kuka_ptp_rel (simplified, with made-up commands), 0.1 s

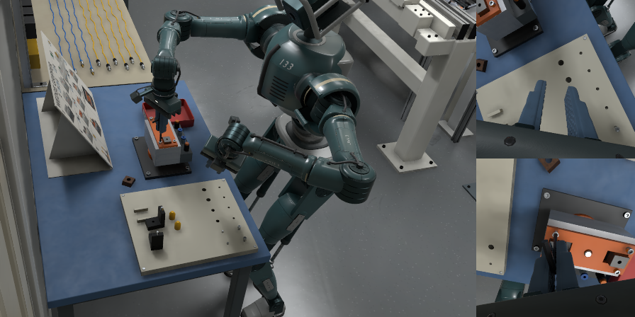R joints 92 9 -86 81 -89 95 -135, 471 18 152, 0 1 -100, 45 -90 0, 5. L joints 103 75 -101 122 114 -69 -87, 369 220 156, 0 -48 -88, -77 56 -31, 24. Torso joints 414. Base. Camera 821 1250 1155, -34 -68 -65, -93 34 13

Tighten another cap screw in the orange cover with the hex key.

R: PTP_REL {A1 0.04, A2 -0.04, A3 -0.14, A4 0.03, A5 -0.03, A6 -0.07, A7 12.00}
R: GRIP(0.0)
